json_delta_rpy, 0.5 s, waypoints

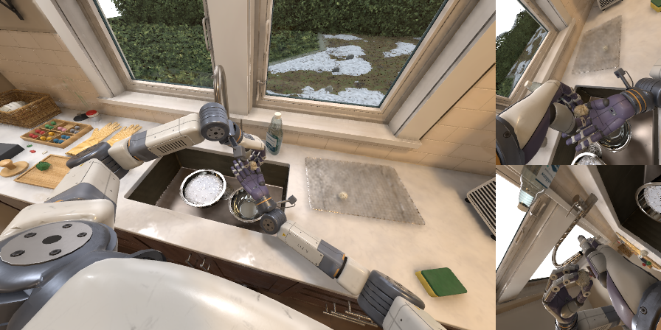R 499 169 1128, 30 36 88, 56 68 -47, 29, tips 56 104 74, 27 143 97, 4 153 102, -18 145 98, -40 123 85. L 486 160 1122, 0 0 -100, -77 64 0, 21, tips 15 -30 124, 21 -66 125, 4 -66 125, -13 -60 121, -27 -62 109. Base. Head 22 48. Camera 122 31 1548, 62 25 -74, 38 -93 0

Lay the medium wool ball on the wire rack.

{"right": {"position": {"x": 0.8, "y": -0.7, "z": -0.4}, "thumb": {"thumb_x": -0.3, "thumb_y": -0.7, "thumb_z": 1.0}, "index": {"index_x": -0.1, "index_y": 0.0, "index_z": 0.0}, "middle": {"middle_x": -0.2, "middle_y": 0.1, "middle_z": -0.7}, "ring": {"ring_x": 0.1, "ring_y": 0.0, "ring_z": 0.1}, "little": {"little_x": 0.0, "little_y": -0.8, "little_z": -0.4}}, "left": {"position": {"x": 47.7, "y": -132.9, "z": -2.4}, "rotation": {"roll": 0.1, "pitch": 0.1, "yaw": -3.9}, "grip": 0.06, "thumb": {"thumb_x": 0.6, "thumb_y": -3.8, "thumb_z": -0.8}, "index": {"index_x": -0.6, "index_y": 4.0, "index_z": -0.9}, "middle": {"middle_x": 0.1, "middle_y": 2.3, "middle_z": -0.6}, "ring": {"ring_x": 0.0, "ring_y": -0.5, "ring_z": 0.0}, "little": {"little_x": 0.3, "little_y": -1.0, "little_z": 0.0}}, "base": {"forward": -0.1, "left": 0.6, "turn_left": 0.0}}
